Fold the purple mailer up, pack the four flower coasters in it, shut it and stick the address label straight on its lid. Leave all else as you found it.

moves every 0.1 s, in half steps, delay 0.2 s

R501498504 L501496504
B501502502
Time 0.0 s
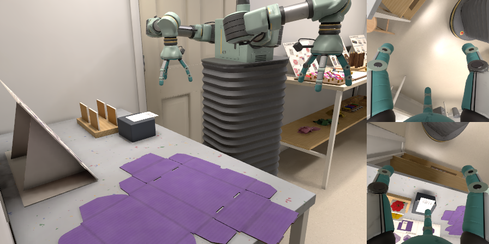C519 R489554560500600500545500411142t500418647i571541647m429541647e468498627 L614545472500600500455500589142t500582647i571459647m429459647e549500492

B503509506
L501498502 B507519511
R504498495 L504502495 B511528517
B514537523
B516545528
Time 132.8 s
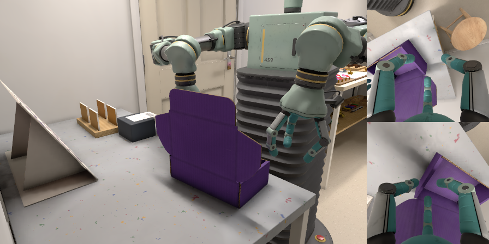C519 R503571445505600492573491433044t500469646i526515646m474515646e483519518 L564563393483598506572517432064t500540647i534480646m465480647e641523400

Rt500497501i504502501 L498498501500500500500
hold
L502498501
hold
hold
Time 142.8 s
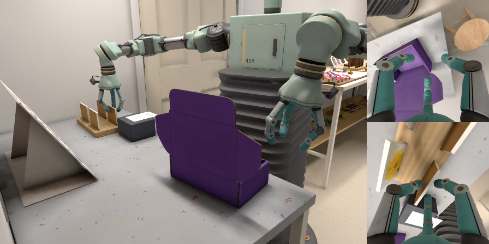C519 R424581538500600500580500560028t500480647i518511647m479512647e460520599 L562562401482598505575517436064t500540647i535480647m465480647e640522403

Rt500505500i496497500m505497500
Rt500505500i495497500m505497500
Rt500505500i495497500m505497500
Rt500500499i495497500m505497500
Ri494496499m501499499
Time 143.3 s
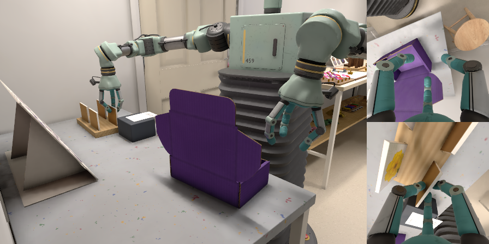C519 R424581538500600500580500560014t500487647i513508647m486508647e460520599 L562562401482598506575517436064t500540647i535480647m465480647e640522403

Ri494496499
Ri494496499
Rt500504498i496497497m505497498
Rt500511495i489492492m513493494
R504490500t500517491i483488486m520489488
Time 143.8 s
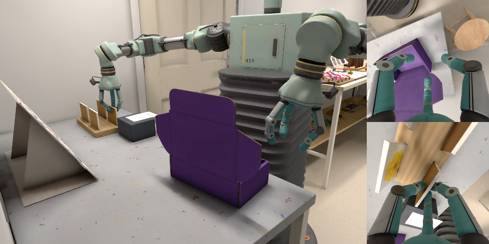C519 R424581538500600500580500560009t500485647i507505648m488507646e460520599 L562562401482598505575517436064t500540647i535480647m465480647e640522403

R504480500t500518490i483487486m517489488
R504462502m517489488
R502448501
R502428501i484487487
R506416496m516490488
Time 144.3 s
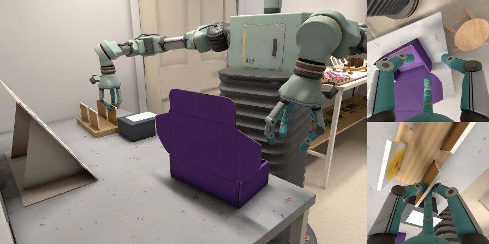C519 R424577538500600500580500560002t500487646i505504645m494505644e460518599 L561562401482598506575517436064t500540647i535480647m465480647e640522403

R526410478497510497500
R549414455496522494500
R573430432494528493500
R585448418492526493500
R594468411492524493500
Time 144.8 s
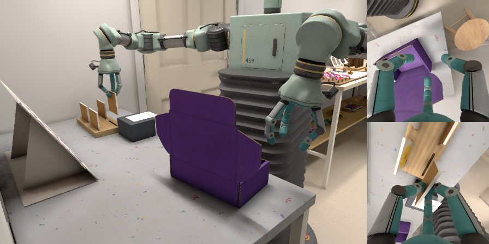C519 R429560533502600498584499554002t500487646i505504645m494504644e458515596 L562562401482598505575517436064t500540647i535480647m465480647e640522403

R596478407490526492500t500518490i485487487
R598486408493526491500
R598490408491528490500
R598496408492528488500
R596500407492530488500
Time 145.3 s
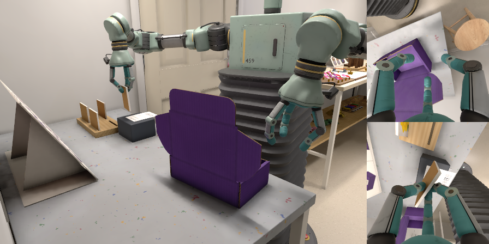C519 R449555513506599492593497537002t500487646i505504645m494504644e454515584 L562562401482598506575517436064t500540647i535480647m465480647e640522403

R596504407492532488500t499518490i485486488
R596506407493534486500
R594508407493538484500
R594508407496538483500e497520402
R592506406496540483500
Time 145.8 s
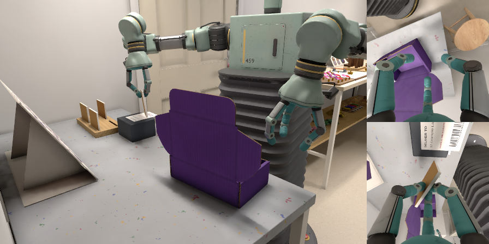C519 R469556493512598484599490514002t500487646i505504645m494504644e452517567 L562562401482598506575517436064t500540647i535480647m465480647e640522403

R592506406499540482500
R589502402499540482500
R589500402500538483500t499518490i486486488
R587496402500538483500
R587494402502536484500
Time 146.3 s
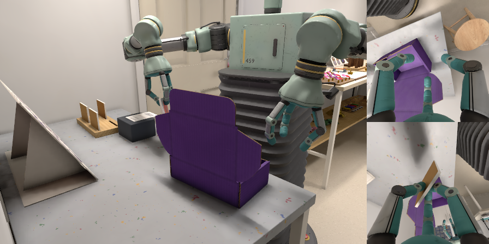C519 R489558471519596478596477484002t500487646i505504645m494504644e453520544 L562563401482598506575517436064t500540647i535480647m465480647e640522403

R588490400504534484500e539502382
R586488399506532485500e546498381
R586488401505530487500
R584488400505530487500
R586488401505528489500t499518490i487485488
